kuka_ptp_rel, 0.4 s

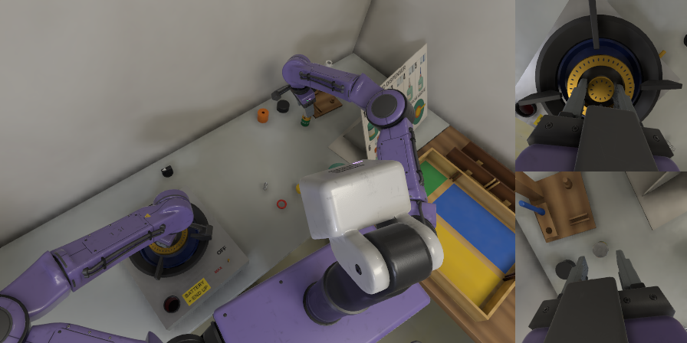R joints 113 32 37 60 -44 -89 137, 625 -417 102, -3 -34 -94, -100 6 1, 52. L joints 129 48 51 134 -65 -89 146, 402 192 122, 21 17 -96, 65 -76 0, 49. Torso joints 730. Base. Camera 48 157 950, 43 -29 -86, -49 -87 5

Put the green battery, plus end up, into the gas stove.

R: PTP_REL {A1 -2.04, A2 -0.14, A3 -0.26, A4 -1.28, A5 -0.81, A6 2.02, A7 -1.17}
L: PTP_REL {A1 4.33, A2 0.85, A3 1.47, A4 -1.26, A5 7.06, A6 -2.80, A7 -2.48}
